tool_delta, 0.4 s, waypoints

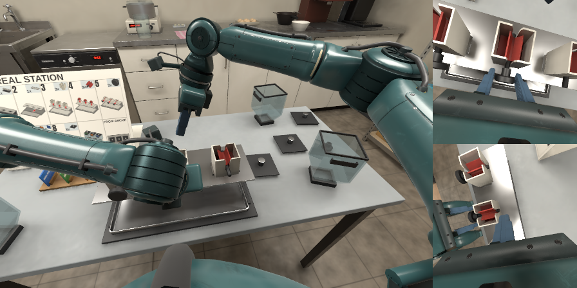R -88 277 360, -33 93 -15, -15 10 98, 0. L -91 353 246, -10 86 51, 98 0 18, 42. Base. Camera 484, 0 67 74, 100 0 0

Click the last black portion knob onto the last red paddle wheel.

R373519432492499513500 L500500492500500500508 B500500500
